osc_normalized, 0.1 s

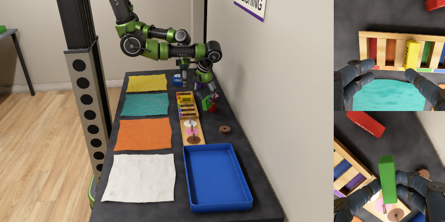R 481 -224 120, 17 -12 -98, 81 -54 21, 17, tips 0 -18 145, 12 16 146, -12 15 146. L 393 -25 118, 0 0 -100, -3 -100 0, 45, tips 0 32 145, 12 -30 147, -12 -30 146. Base. Camera 274 -1376 737, 1 86 -50, 100 -4 -5

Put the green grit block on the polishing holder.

[-0.031, 0.039, 0.009, 0.018, 0.014, -0.093, 0.96, 0.000, 0.000, 0.000, 0.000, 0.000, 0.000, 0.000, 0.000, 0.000, -0.009, 0.090, 0.003, -0.003, 0.001, -0.030, 0.28, 0.000, 0.000, 0.000, 0.000, 0.000, 0.000, 0.000, 0.000, 0.000, 0.000, 0.000, 0.000]
